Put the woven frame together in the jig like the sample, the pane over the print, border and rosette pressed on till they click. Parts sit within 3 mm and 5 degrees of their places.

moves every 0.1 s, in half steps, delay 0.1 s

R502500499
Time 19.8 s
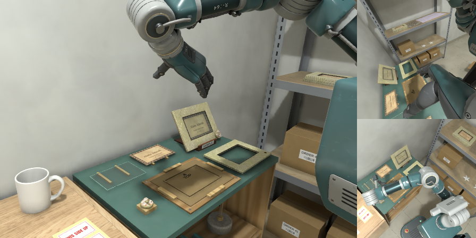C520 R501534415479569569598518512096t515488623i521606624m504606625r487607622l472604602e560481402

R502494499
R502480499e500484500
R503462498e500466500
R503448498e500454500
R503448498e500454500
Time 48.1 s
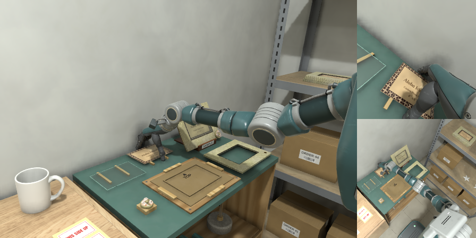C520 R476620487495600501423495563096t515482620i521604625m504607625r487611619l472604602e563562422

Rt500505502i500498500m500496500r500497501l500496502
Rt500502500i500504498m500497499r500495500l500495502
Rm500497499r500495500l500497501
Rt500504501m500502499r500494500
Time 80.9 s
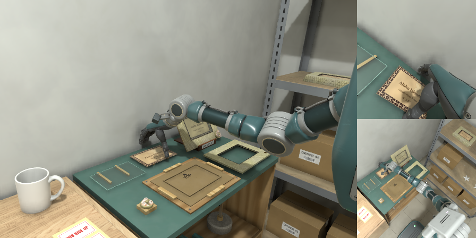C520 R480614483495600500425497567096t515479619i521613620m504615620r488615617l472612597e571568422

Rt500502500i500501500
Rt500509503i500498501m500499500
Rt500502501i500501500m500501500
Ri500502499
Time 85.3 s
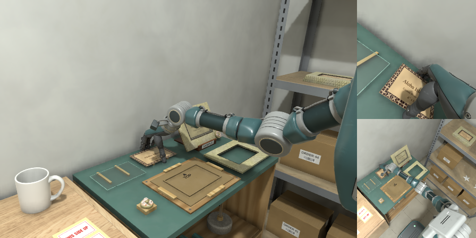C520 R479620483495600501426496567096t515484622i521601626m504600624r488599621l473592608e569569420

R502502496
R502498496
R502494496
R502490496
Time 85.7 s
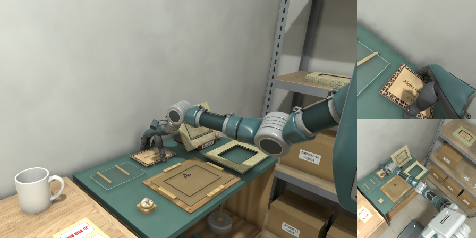C520 R480620483496600500426497567096t515485622i521601626m504600625r488599621l473592608e569569420

R501486497
R501484497
R501482497
hold
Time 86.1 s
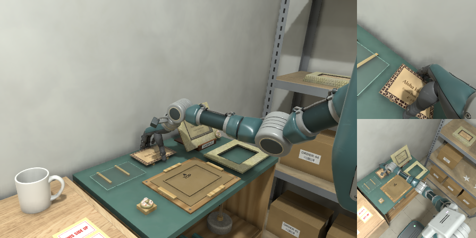C520 R480618483496600500426497567096t515486622i521601626m504601625r488599621l473592608e570569421

hold
hold
R505488490
R514478480e524506504
R529472466
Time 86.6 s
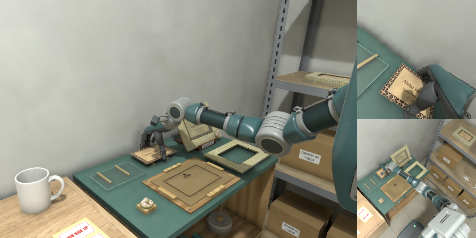C520 R480616482495600500426497567096t515486622i521601626m504601625r488599621l473592608e573570421

R540474454498500501500
R553486437495500503500
R561494427493498504500
R569502421493498504500
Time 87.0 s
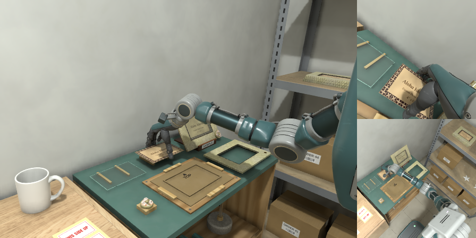C520 R489612472494600498426496567096t515486622i521601626m504601625r488599621l473592608e587577419

R569502421493498507500
R569502421493498507500
R569502421491498505500
R565502425491498505500
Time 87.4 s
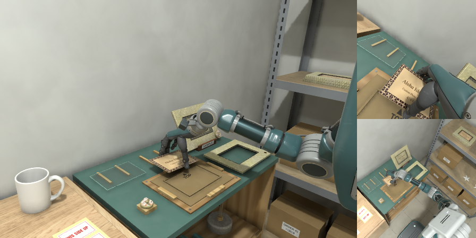C520 R503612457489599494425496566096t515486622i521601626m504601625r488599621l473592608e605583413

R559502431493498504500
R546502448495498503500
R530502465497500502500
R515500482
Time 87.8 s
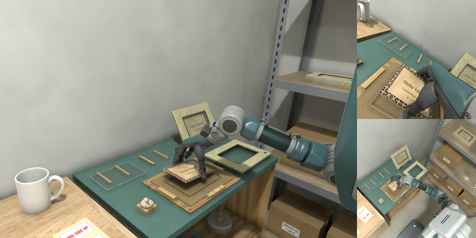C520 R513612446487599491425496566096t515486622i521601626m504600625r488599621l473592608e615585409

hold
hold
R499500498
hold
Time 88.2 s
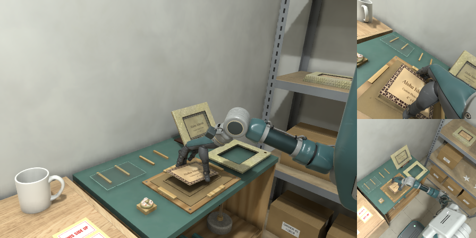C520 R515613444486598490425496566096t515486622i521601626m504600625r488599621l473592608e618585408

hold
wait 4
R499508498498498501500
R499518498
R501520497498500501500
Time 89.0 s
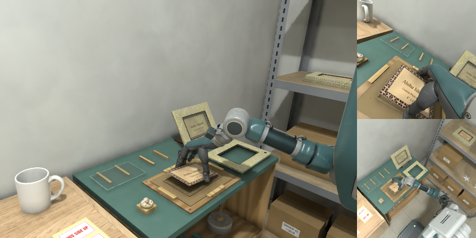C520 R515614444486598489424497565096t515486622i521601626m504600625r488599621l473592608e618585408

R501514497
R501508497
R500506500
R503502501
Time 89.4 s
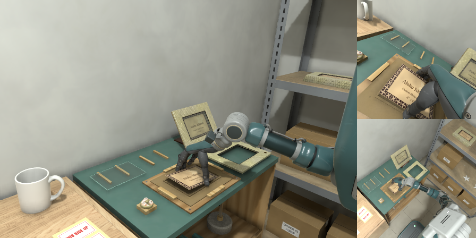C520 R515617444485598488425497566096t515486622i521601626m504600625r488599621l473592608e618586407

R504502502
hold
Rt499502501i500499500l500503499
Rt499501500l500501500
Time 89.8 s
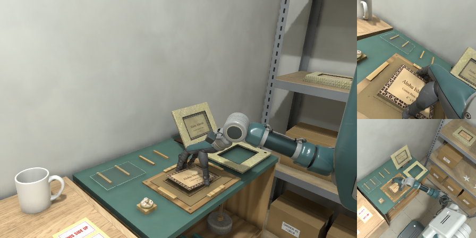C520 R515617444485598488425497566096t516486622i521601626m504600625r488599621l473592608e618586407

Rt499500500i500501500m500501500r500501500
Rt499499500i500502500m500502500r500502500
Rt499498499i500502500m500503500r500503500l500501499
Rt499496498i500502499m500503500r500503500l500503499
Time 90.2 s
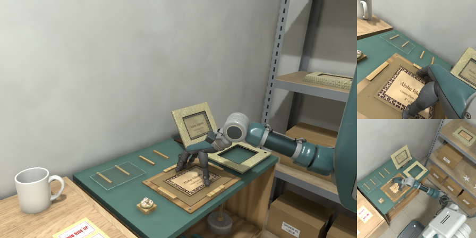C520 R515617444485598488425497566096t517485622i521603625m504602625r488601621l473593608e618586407

R501500497t499493496i500507497m500507499r500507500l500506498
Rt498493495i500507496m500508497r500510497l500508496
Rt499498498m500506498l500508495
Rt502502501r500504498l499512493
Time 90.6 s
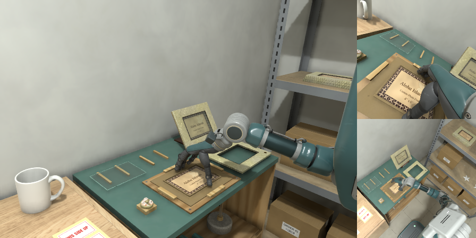C520 R516617444486598488425497566096t515478617i521609622m504610623r488611619l473599605e618586407

Rt500505503l498511493
Rt500504502i500501500
Rt501502501
Rt499500500l499503498
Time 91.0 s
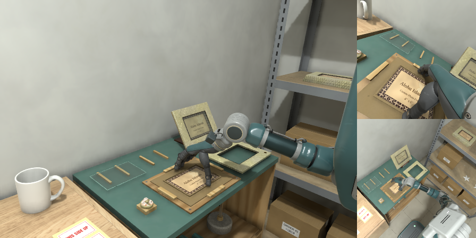C520 R516617444485598488425497566096t516483620i521611621m504611623r488612619l472607600e618586407

Rt499500500
hold
Rl500501499
hold
hold
